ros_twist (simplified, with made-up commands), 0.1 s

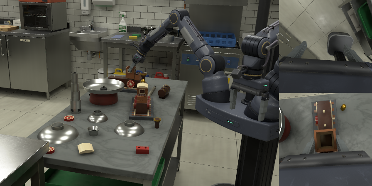R 197 -796 929, 34 -37 -86, -73 -68 1, 56. L 422 319 1053, 0 0 -100, 0 -100 0, 110. Base. Camera 1289 960 1441, -53 -79 -31, -84 54 3

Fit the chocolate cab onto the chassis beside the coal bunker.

right_twist: {linear: {x: 0.002, y: -0.002, z: -0.038}, angular: {x: 0.00, y: 0.00, z: 0.00}}
right_gripper: {position: 0.047}
left_twist: {linear: {x: 0.000, y: 0.000, z: 0.000}, angular: {x: 0.00, y: 0.00, z: 0.00}}
left_gripper: {position: 0.110}
cmd_vel: {linear: {x: 0.000, y: 0.000}, angular: {z: 0.00}}
